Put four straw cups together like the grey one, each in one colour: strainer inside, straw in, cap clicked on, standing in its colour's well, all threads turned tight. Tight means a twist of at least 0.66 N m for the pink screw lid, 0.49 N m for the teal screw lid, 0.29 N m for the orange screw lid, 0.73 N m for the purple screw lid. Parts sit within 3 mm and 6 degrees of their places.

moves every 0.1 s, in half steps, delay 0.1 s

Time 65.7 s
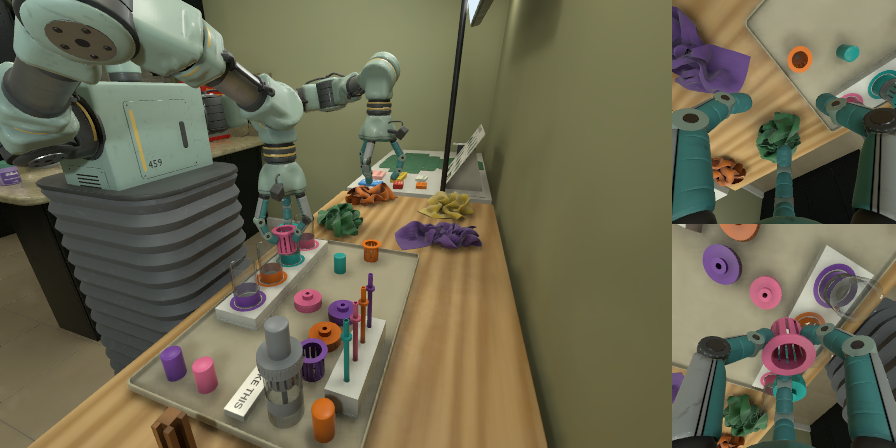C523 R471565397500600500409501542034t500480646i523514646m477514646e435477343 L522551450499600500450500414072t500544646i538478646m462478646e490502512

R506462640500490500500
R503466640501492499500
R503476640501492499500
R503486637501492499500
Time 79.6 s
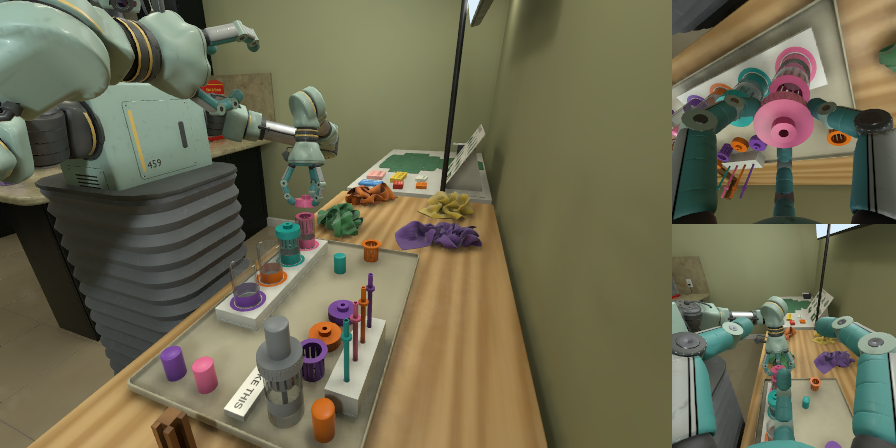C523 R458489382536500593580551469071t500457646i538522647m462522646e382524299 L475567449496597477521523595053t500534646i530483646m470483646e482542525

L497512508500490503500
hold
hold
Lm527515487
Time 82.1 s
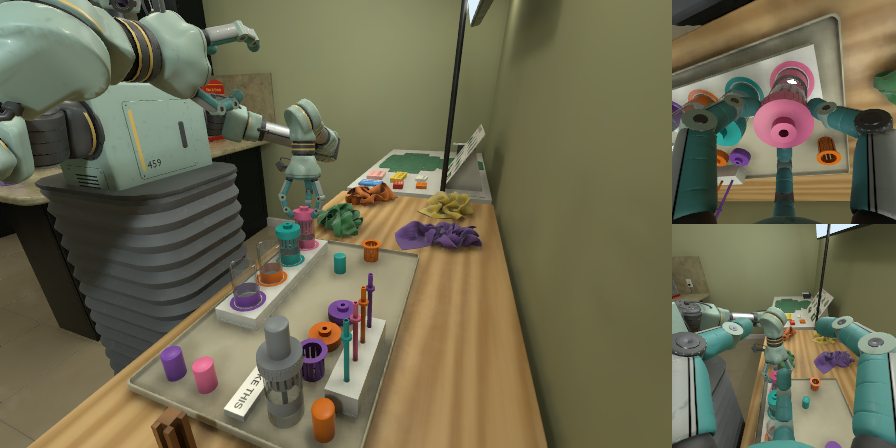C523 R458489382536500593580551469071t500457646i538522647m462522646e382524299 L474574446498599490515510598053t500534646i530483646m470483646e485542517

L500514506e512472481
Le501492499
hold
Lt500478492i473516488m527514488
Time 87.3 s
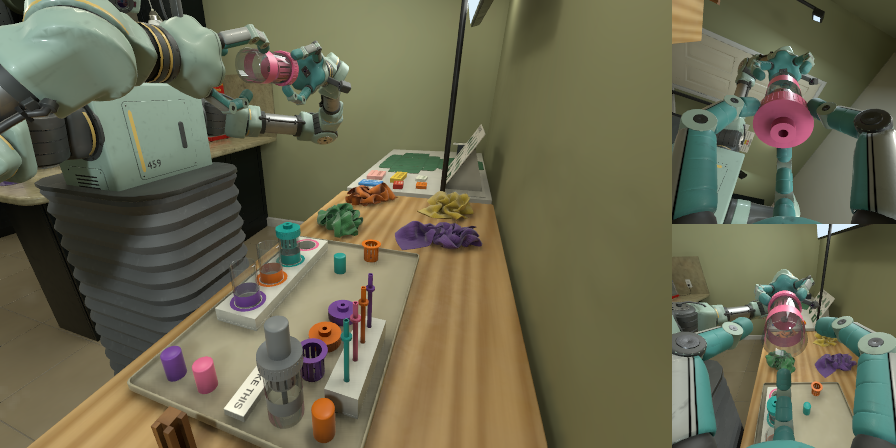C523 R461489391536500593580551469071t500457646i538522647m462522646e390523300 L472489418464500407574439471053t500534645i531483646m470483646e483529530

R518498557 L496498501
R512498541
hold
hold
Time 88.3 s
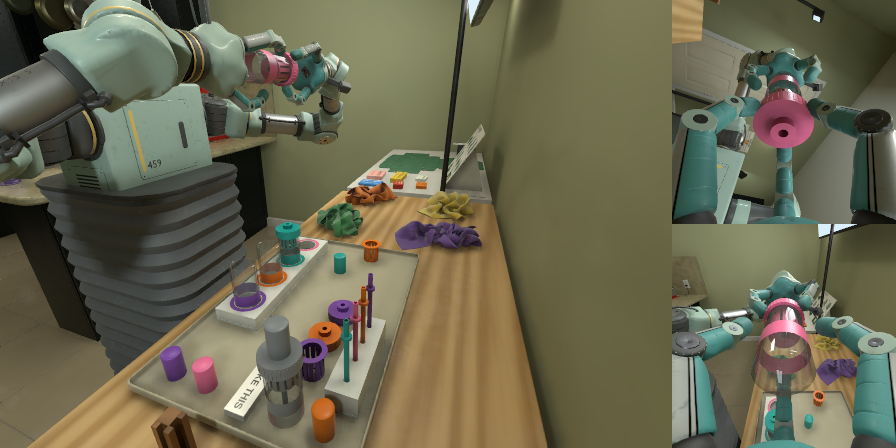C523 R464489399536500593580551469071t500457646i538522647m462522646e396521302 L472489418464500407574439471053t500534645i531483646m470483646e483528530

R496498498
hold
hold
hold
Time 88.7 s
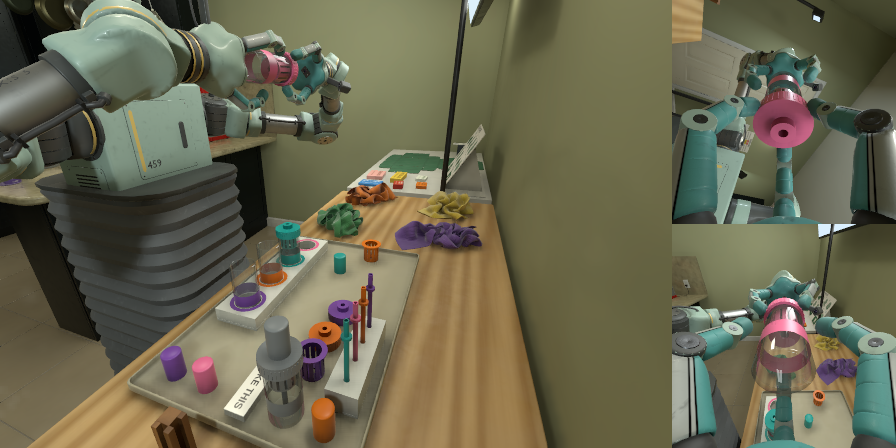C523 R464489399536500593580551469071t500457646i538522647m462522646e396521302 L472489418464500407574439471053t500534645i531483646m470483646e483528530

hold
R500498503t500508500i493496500m507496500
R500500503t500512500i490494500m510494500
Rt500512500i490494500m510494500
Rt500510500i490494500m510494500
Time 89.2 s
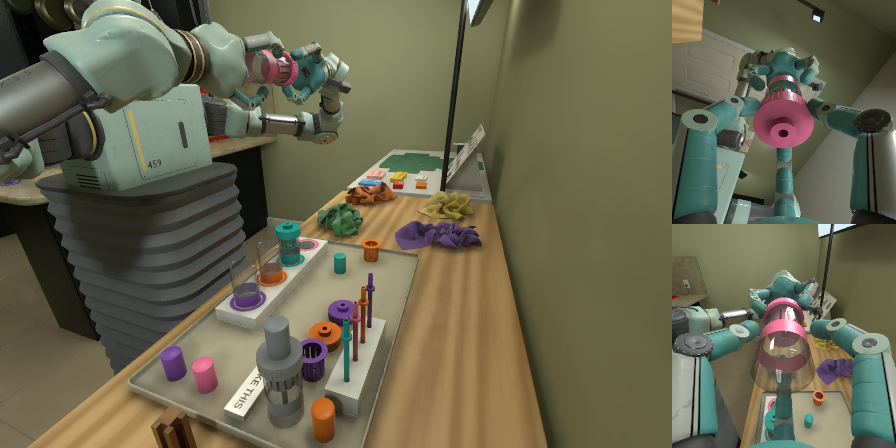C523 R465489399536500593580551469055t500466646i531518647m469518646e396521302 L472489418464500407574439471053t500534645i531483646m470483646e483528530

R497498503t500505499i493496498m507496498
Rt500512495i485491493m515491493
Rt500521491i475486487m525486487
Rt500523490i474485486m527485486
hold
Rt500521491
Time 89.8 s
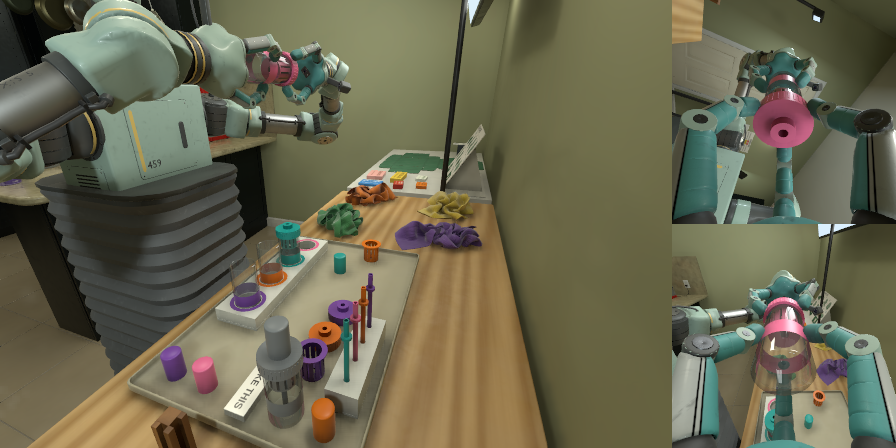C523 R465489399536500593580551469044t500470646i526515646m473515646e396521302 L472489418464500407574439471053t500534645i531483646m470483646e483528530

hold
R497498500503500506500 L499496501499500496500
R497498500515500539500 L499496501487500469500
R497498500529500577500e489474494 L497496500475500438500
R497498500541500607500 L496498501464500413500
R499496501545500620500i473486486m525483487 L496496501462500401500
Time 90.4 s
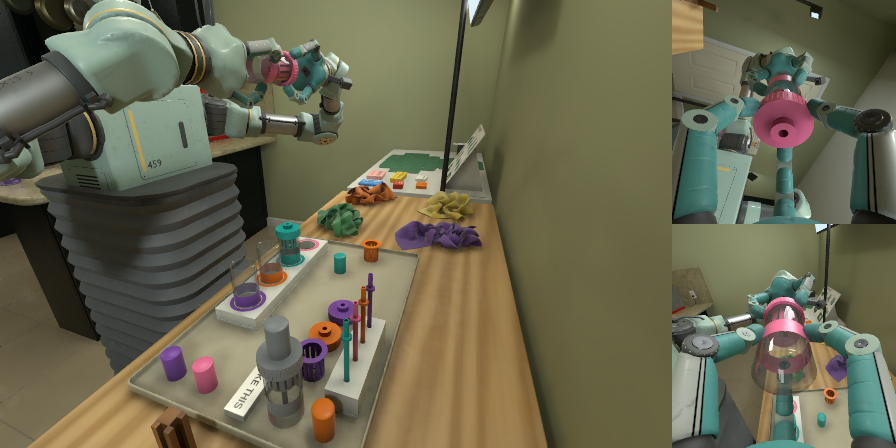C523 R465490399536500593571565473044t500470646i526514646m474516646e396520302 L472489418464500407565429474053t500534645i530482646m470483646e483529529

R497498503546500621500 L496498501462500399500
R499498501548500623500 L497498500460500397500
R497498500548500623500 L499498501459500398500
R497498500546500624500e486456497 L497498500459500398500
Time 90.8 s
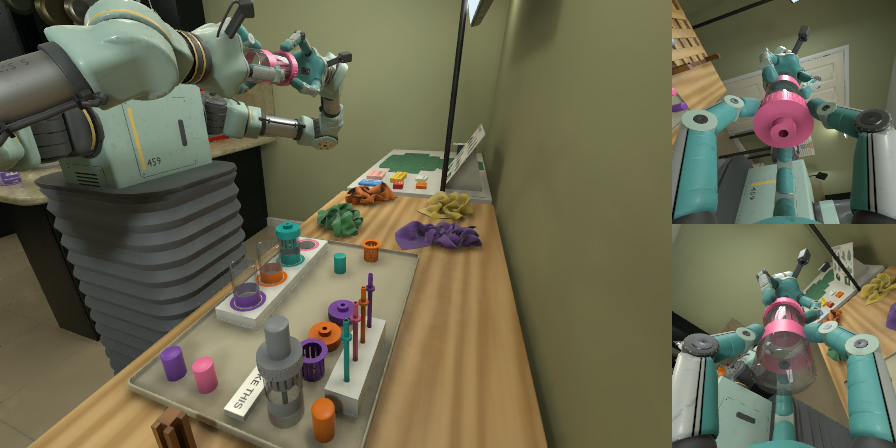C523 R465489399536500593504600499044t500470646i526515646m474515646e393512301 L472489418464500407509400496053t500534645i530482646m470484646e484534526

R497498500546500624500 L497498500460500400500i473517487m527514488
R497496503546500624500 L497496500462500399500
R497494503548500623500 L497494503460500397500
R497496503548500623500 L497496503460500397500
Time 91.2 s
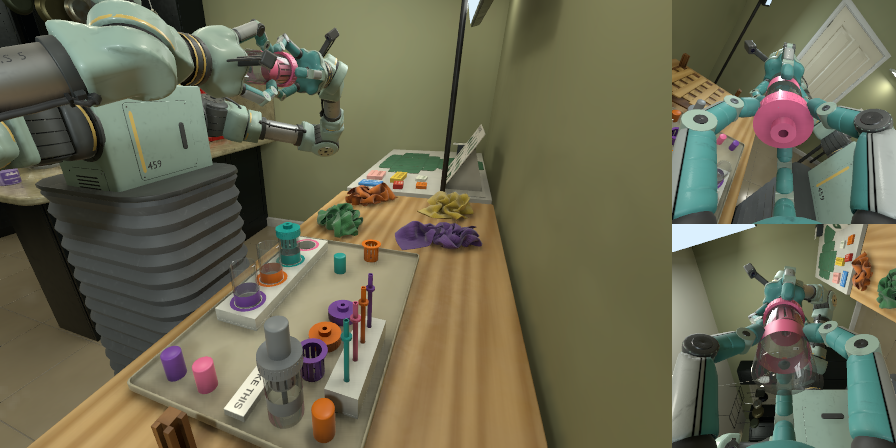C523 R465489399536500593439576524044t500470646i526515646m474515646e391505301 L472489417464500407454413518053t500534645i530482646m470483646e485538522

R497498503548500623500 L497498503460500397500
R497498500546500624500 L497498500462500399500
R497498500546500624500 L497498500460500397500
R497498500546500624500m524483486 L497498500460500397500
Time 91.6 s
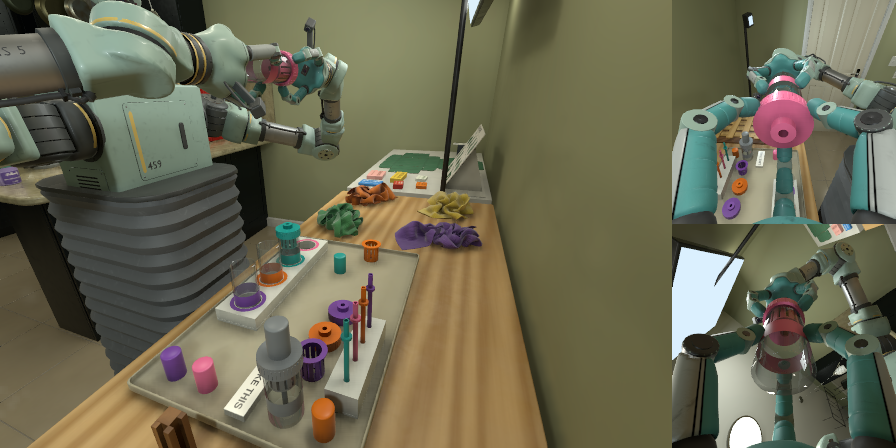C523 R465489399536500593407511536044t500470646i526515646m474515646e389499301 L472489417464500407415458533053t500534645i530482646m470483646e485541519

R496498501548500623500e493454507 L499498501460500397500
R497498503546500621500 L497496503462500399500
R497496503546500621500 L497496503462500399500
R497498503544500616500 L497496503462500404500
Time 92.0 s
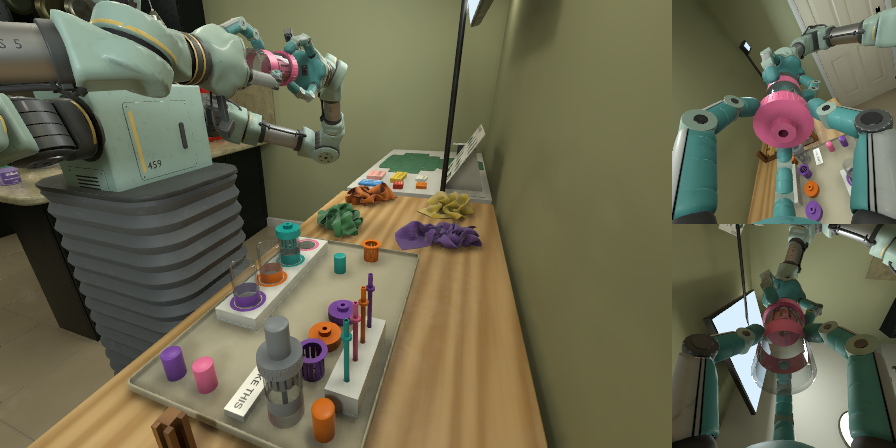C523 R465489399537500593425440529044t500470646i527513646m475516645e387491302 L472489417464500407408518536053t500534645i529481646m469485646e485543517

R497498500533500587500i469490486m519479488 L499498501471500428500i477521487m531509488
R496496501i464497485m513475489 L500498500483500459500i482525488m537503488
Ri462500485m511472489 Li484527488m539500488
Ri460502485m509470489 Li486528488m540498487
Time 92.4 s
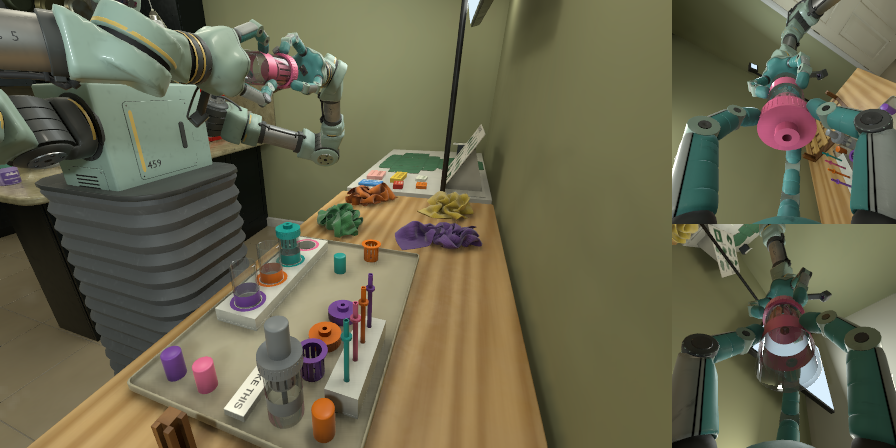C523 R465490399537501593458411517045t500470646i534505646m484522644e386488303 L471489417463500407421553531053t500534645i521477645m461492646e485544515

Rt501522490i465506487m512466486
Ri467509488m513464486 Li484529487m539500486
R496498501503498506500t501522491i467510488m512463485 L497498503499500493500
R497498500505498509500t501522491i467511488m513462485 L497498503497500491500i484531487m540499486
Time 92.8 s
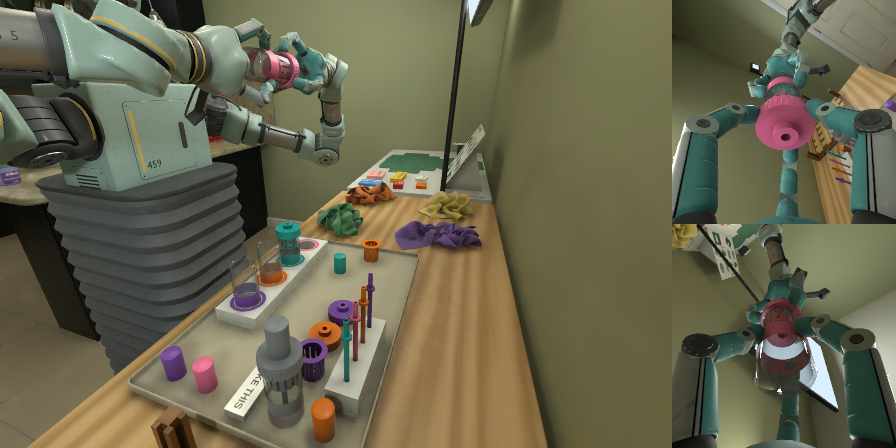C523 R465489399537500593459410517043t500470645i528504645m479523645e386488303 L472489417464499407421554530053t500533645i523478645m463488646e485544515

R497498500505498511500t501521491i466512488 L497498503496500487500
R497496500505500514500 L497498503495500486500i485532487m541498486
Li485533486m541497485
R496496501504500510500
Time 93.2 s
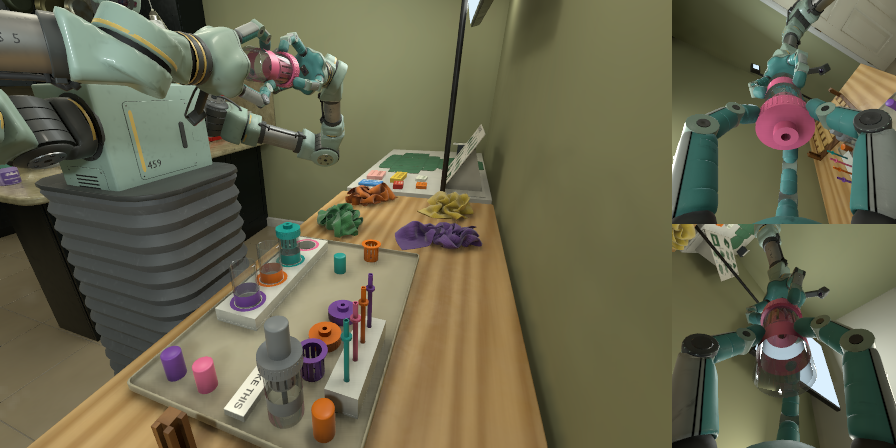C523 R465490399536500593461409515043t500471645i527504644m479524645e387488303 L472489417464499407422555530053t500533645i524479645m464488646e485544515

Lt499480492i486534486m542495485
L497498503499500490500
hold
hold
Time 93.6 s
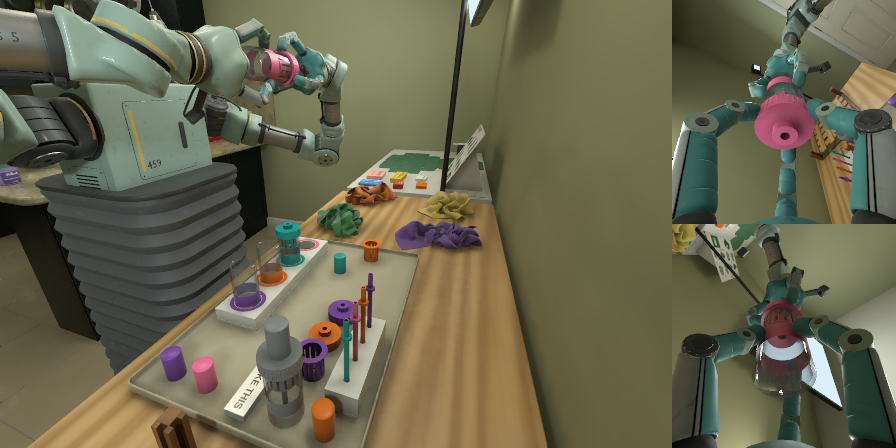C523 R465489399536500593462409515043t500471645i527502644m480526645e386488303 L472489417464499407423557529053t500533645i526480645m466486646e485544515

Rt501516494i474505491m515469488
R499498496t500505498i495505499m507491497 Lt499480492i480529486m535502486
Rt500500499i506499501m500499500 Lt499480492i474526485m530505488
Rt500499500i507500502m496499501 Li470522484m525508490
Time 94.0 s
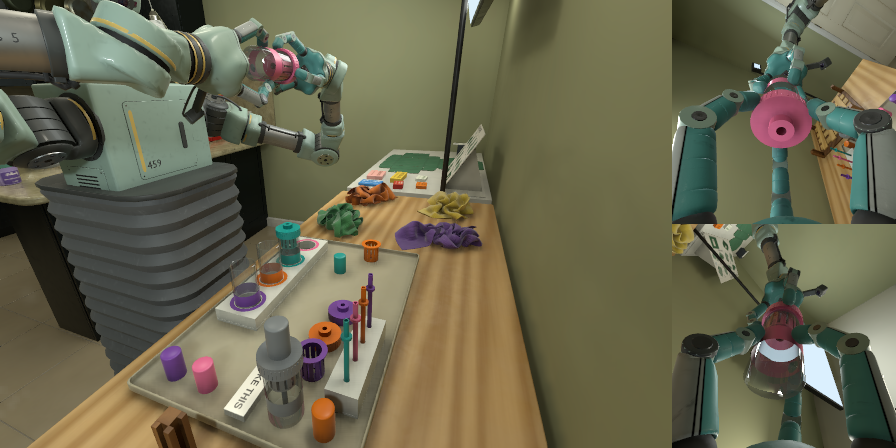C523 R464489399536499593463408514042t500469646i521504643m483530644e386488303 L472489417465500406424558528054t500533645i539489646m479477643e485544516

R500498497t500498500i508501501m494500501 Li465515486m514512495
R497498497t500496500i507500500m494500500 Lt500480492i462510486m509516496
R489498480t500489501i513512501m486500501 Li461509486m509518496
R480498458i513516502m486496502 Lm513517493
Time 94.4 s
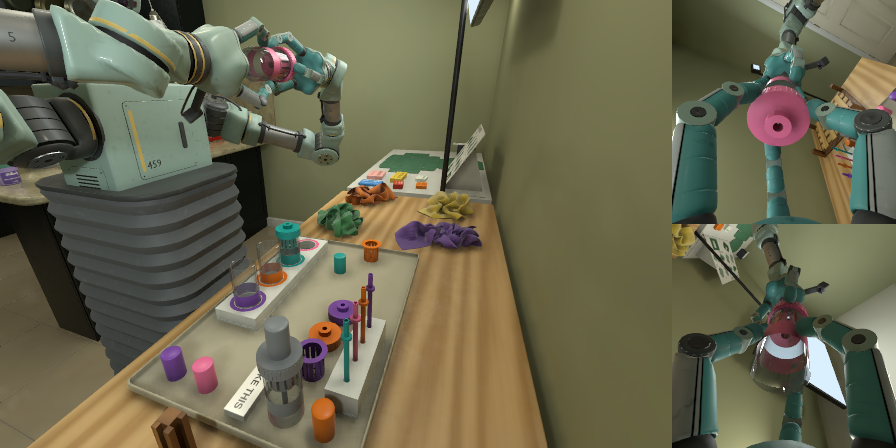C523 R465489399536500593465407513051t500467645i530505645m478530645e386487303 L472489417464500407425560529054t500533645i541490646m482476644e485544516

R472498433i507514502m490495502 Li463515484m518516491
R467498421499500501500i501507501m494494501 L497496503m521515489
R472502427489500505500t500499500m497496500 L501496516510500505500
R480510444476500509500i498501500m498497500 L509496533522500512500i466516485m522516490
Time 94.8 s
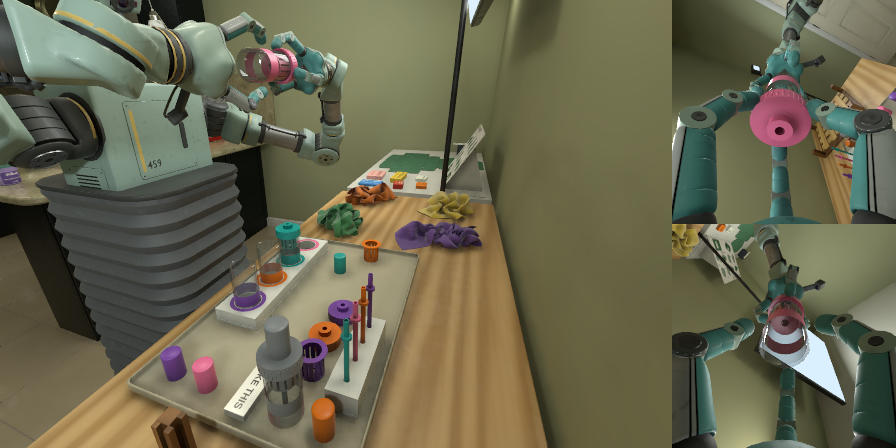C523 R461490388537500593465407514070t500458646i539521647m464524647e375489300 L472489417464500407425560529053t500533645i536485646m475479646e485543516

R494520462463500513500 L518500557538498519500
R504532475457500516500 L525504576549496525500i465515484m522517489
R509540480453500517500 L529510586556492527500
R510546485453500517500e525442526 L527516590562488527500
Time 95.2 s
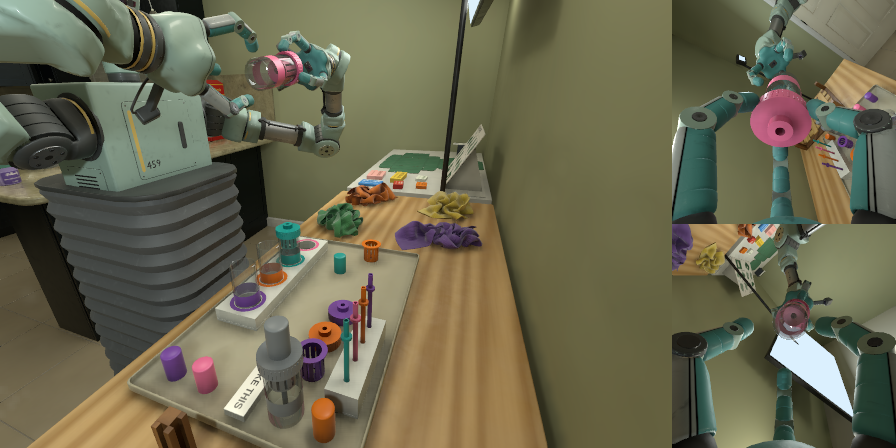C523 R459493381536517592471409528070t500457646i538522647m463522647e372483302 L474490424464513408420547538053t500533645i535484646m474480646e485536522

R512546486451500519500e532452525 L523528586563484529500
R514548489451500519500e540456525 L518540580563480529500i468516485
R516548491451500519500e545460527 L511558567564476527500
R517548492453500517500e549456531 L506568555562474524500
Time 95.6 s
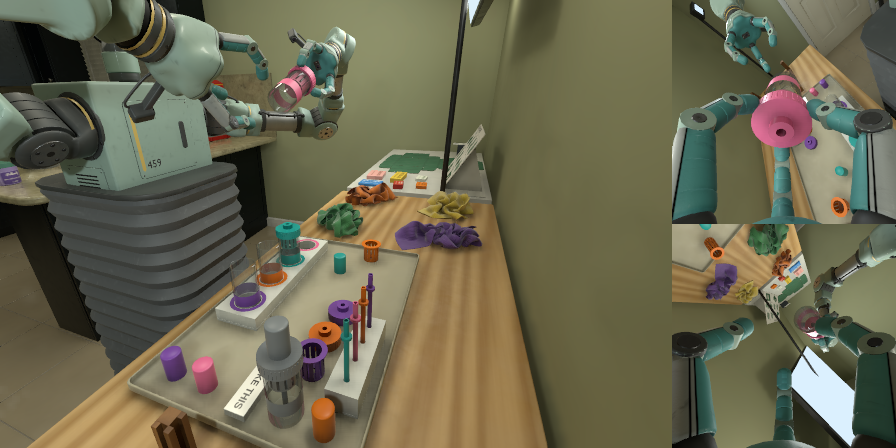C523 R461502378533544584480417552070t500457646i538522647m463522647e376475305 L479495438467539414412519543053t500533645i533483646m472481646e482523534

R516548493453500517500e551460534 L498576538560472523500
R516548493454500519500e554456540 L491578525555472520500t501480493i468515485m525516488
R514548495453500520500e558456544 L487574512551472516500
R517548495451500519500e562458546 L484568504545474513500
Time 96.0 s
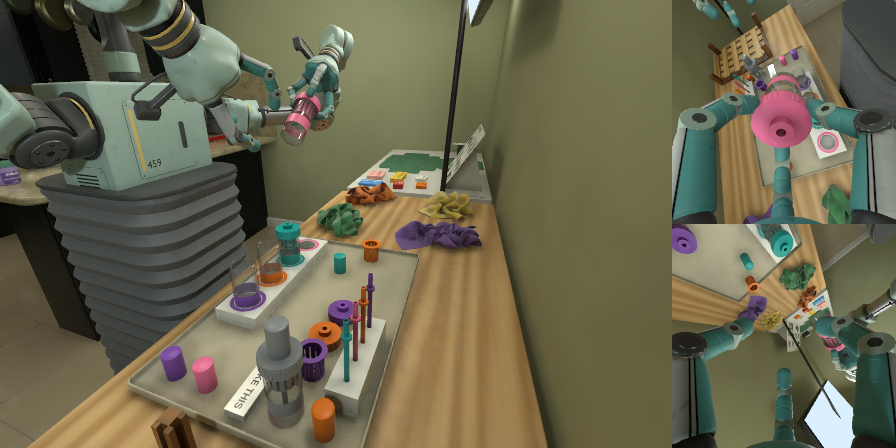C523 R464511377527568569488432572070t500457646i538522647m463522647e383468310 L480508446472562427405494531053t500533645i533483646m472481646e479517539

R517550495453500517500e564462547 L484568498545472513500
R517550495453500517500e569470547 L482574495546468511500
R517550495453500517500e571470554 L482582495551462510500
R517550495453500517500e573476557 L480586494554458507500
